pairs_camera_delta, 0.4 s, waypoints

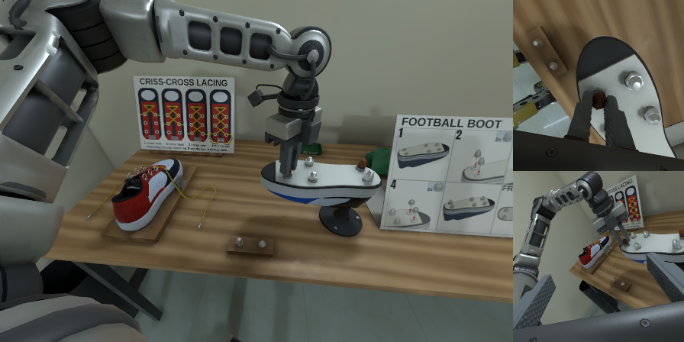R 280 25 113, -75 -27 60, 65 -13 75, 110. L 71 -10 390, 0 78 62, 71 -44 55, 16. Base. Camera 429, 0 -78 -62

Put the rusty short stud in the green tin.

L: position x=+0 y=-27 z=-27 rotation rx=+0.0 ry=+0.1 rz=+0.1 grip=-16 | base forward=-1 left=+0 turn_left=+0.0
